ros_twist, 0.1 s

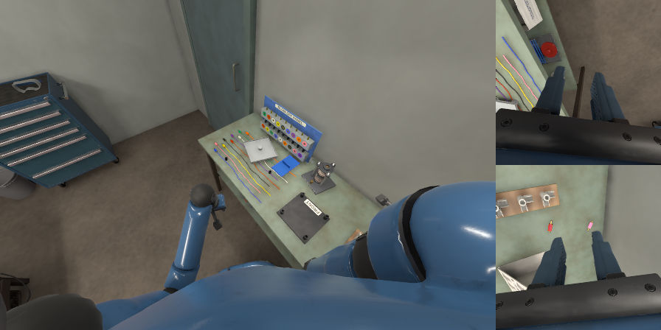R 175 -559 310, 13 -45 -88, 52 -73 45, 36. L 393 65 208, 17 -8 -98, -2 100 -9, 36. Base. Camera 103 -14 901, 58 -11 -81, -19 -98 0

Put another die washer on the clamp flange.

right_twist: {linear: {x: 0.000, y: 0.000, z: 0.000}, angular: {x: 0.00, y: 0.00, z: 0.00}}
right_gripper: {position: 0.036}
left_twist: {linear: {x: 0.000, y: 0.000, z: 0.000}, angular: {x: 0.00, y: 0.00, z: 0.00}}
left_gripper: {position: 0.036}
cmd_vel: {linear: {x: -0.073, y: -0.016}, angular: {z: 0.00}}
